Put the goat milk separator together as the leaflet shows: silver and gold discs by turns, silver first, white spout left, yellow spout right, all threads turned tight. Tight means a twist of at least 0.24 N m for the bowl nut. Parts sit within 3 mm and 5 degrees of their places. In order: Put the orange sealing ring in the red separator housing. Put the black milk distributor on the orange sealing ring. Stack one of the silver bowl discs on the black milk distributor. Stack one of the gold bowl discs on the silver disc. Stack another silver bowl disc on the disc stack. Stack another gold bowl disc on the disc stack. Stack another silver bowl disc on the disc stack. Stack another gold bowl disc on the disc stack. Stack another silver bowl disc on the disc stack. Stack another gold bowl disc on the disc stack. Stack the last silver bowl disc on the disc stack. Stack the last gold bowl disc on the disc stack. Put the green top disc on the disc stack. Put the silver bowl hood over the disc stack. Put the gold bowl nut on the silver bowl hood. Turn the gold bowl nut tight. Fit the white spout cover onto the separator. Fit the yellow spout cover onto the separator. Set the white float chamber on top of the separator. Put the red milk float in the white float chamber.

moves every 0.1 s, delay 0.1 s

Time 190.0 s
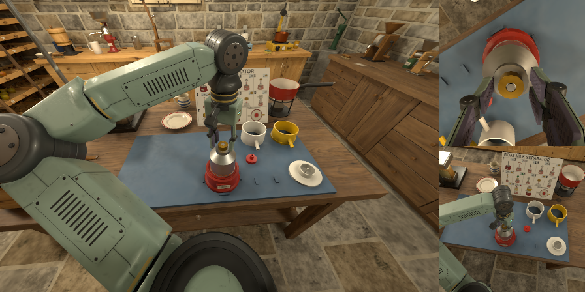C545 R506579334499600500406500533045e431540290 E495545

R500500500500443500500e500496496
R500500500500443500500e500501501
R500500500500443500500e499503502
R500500500500445499500e500500500
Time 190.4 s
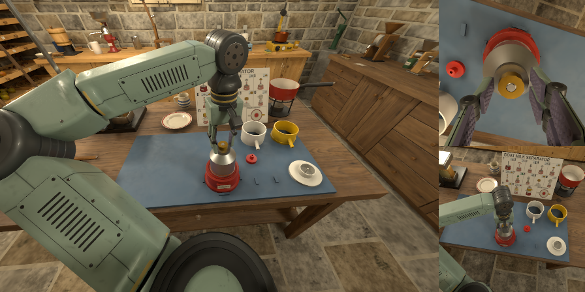C545 R506579334500600500410500456045e432537287 E495545

R500500500500444499500e500499499
R500500500500443500500e500501500
R500500500500444500500e500502502
R500500500500444500500e500500500
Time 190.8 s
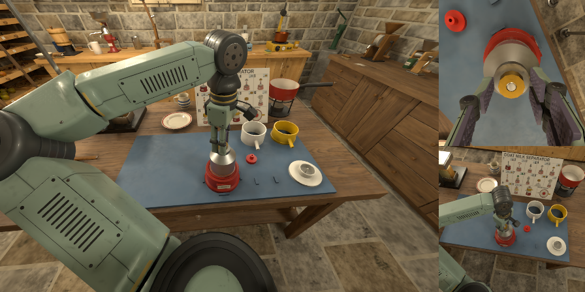C545 R506579334500600500469500405045e431537287 E495545

R500499500500443500500e500499499
R500500500500444500500e500501501
R500500500500443500500e500502502
R500500500500443500500e500496497
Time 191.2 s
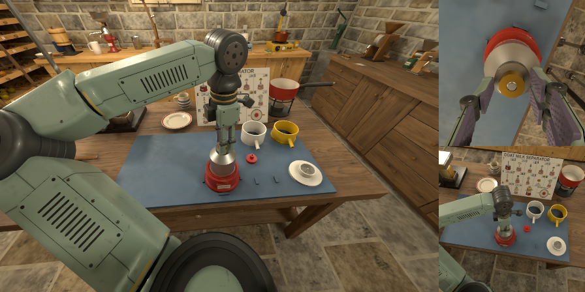C545 R506579334500600500546500411045e432537287 E495545

R500500500500443500500e501496497
R500500500500443500500e500498499
R500500500500444499500e500500499
R500500500500443500500e499499498
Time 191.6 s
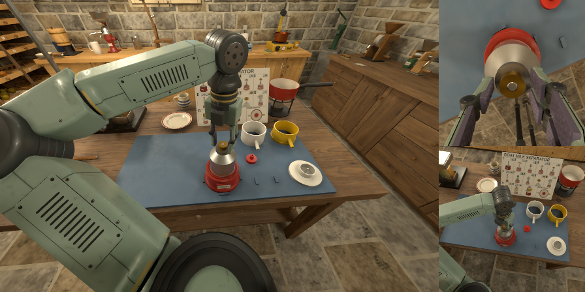C545 R506579334500600500598500480045e432537287 E495545

R500500500500443500500e500501500
R500500500500443500500e500502502
R500500500500443500500e500500500
R500500500500443500500e500498499
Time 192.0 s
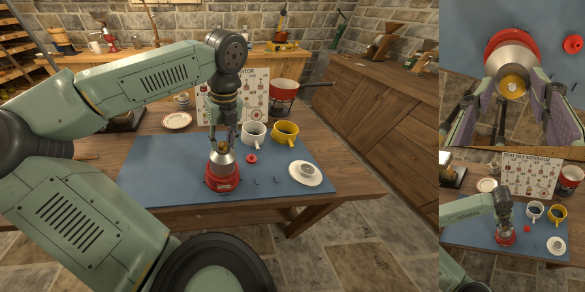C545 R506579334500600500588500548045e432537287 E495545

R500500500500443500500e499501500
R500500500500445500500e501496497
R500500500500455500500e500499499
R500499500500466500500e500498499
